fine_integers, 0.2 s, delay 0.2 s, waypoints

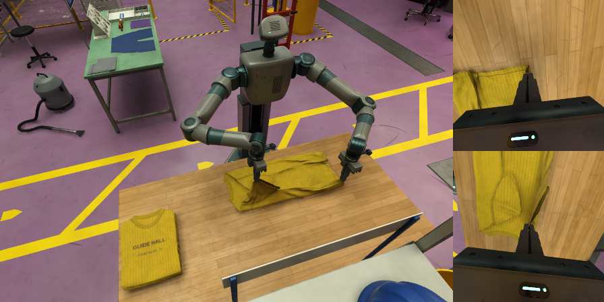R 626 -271 197, 9 0 -100, 100 0 9, 3. L 696 234 75, 8 1 -100, 100 0 8, 3. Base. Camera 1283 -579 1248, -64 15 -75, 28 96 -4
62601,-27111,19739,21727,21837,978,269,69588,23446,7484,21778,21875,941,287,0,0,0

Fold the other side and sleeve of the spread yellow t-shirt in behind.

62593,-27093,19718,21731,21838,973,473,70579,23474,7484,21767,21856,982,483,-688,3,1
